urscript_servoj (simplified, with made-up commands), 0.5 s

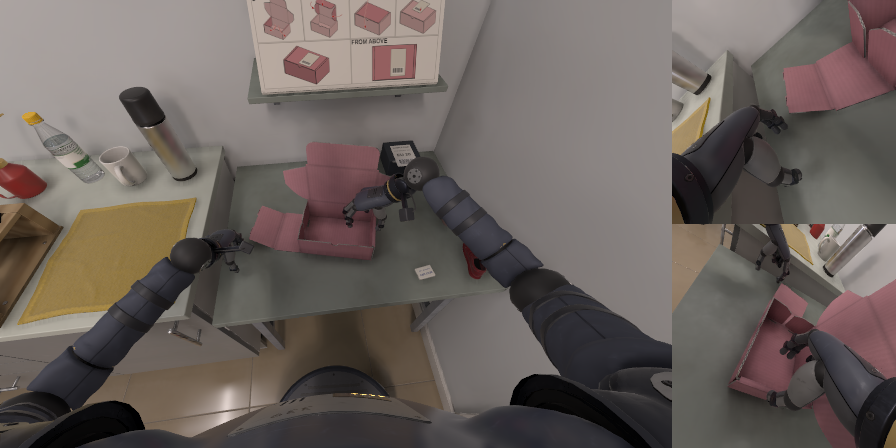R joints 37 29 -40 89 68 -74 -39, 532 -105 99, -2 0 -100, 29 96 0, 62, tips 15 8 124, 23 85 125, 6 86 125, -10 41 69, -22 39 59. L joints 7 41 -28 110 16 -64 44, 490 262 29, 0 -3 -100, -100 -9 0, 68, tips 15 -5 124, 23 -88 126, 6 -89 125, -10 -40 66, -21 -39 59. Torso joints 769. Base. Head -3 54. Camera 123 -4 671, 59 -3 -81, -5 -100 0
right: servoj([0.6463, 0.4988, -0.6906, 1.5555, 1.1841, -1.2903, -0.6868])
right: rq_move(90)
right: set_thumb([0.015, 0.008, 0.124])
right: set_index([0.023, 0.085, 0.125])
right: set_middle([0.006, 0.086, 0.125])
right: set_ring([-0.010, 0.041, 0.069])
right: set_little([-0.022, 0.039, 0.059])
left: servoj([0.1216, 0.7155, -0.4843, 1.9118, 0.2825, -1.1252, 0.7609])
left: rq_move(74)
left: set_thumb([0.015, -0.005, 0.124])
left: set_index([0.023, -0.088, 0.126])
left: set_middle([0.006, -0.089, 0.125])
left: set_ring([-0.010, -0.040, 0.066])
left: set_little([-0.021, -0.039, 0.059])
set_torso([0.769])
set_base([0.000, 0.000, 0.0000])
set_head([-0.0525, 0.9427])

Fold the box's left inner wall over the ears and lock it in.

right: servoj([0.5639, 0.4411, -0.7137, 1.5925, 0.9261, -1.1590, -0.3591])
right: set_index([0.023, 0.086, 0.125])
right: set_ring([-0.010, 0.040, 0.066])
right: set_little([-0.021, 0.039, 0.058])
left: servoj([0.1225, 0.7144, -0.4851, 1.9099, 0.2820, -1.1248, 0.7605])
set_base([0.000, 0.000, 0.0002])
set_head([-0.0544, 0.9434])
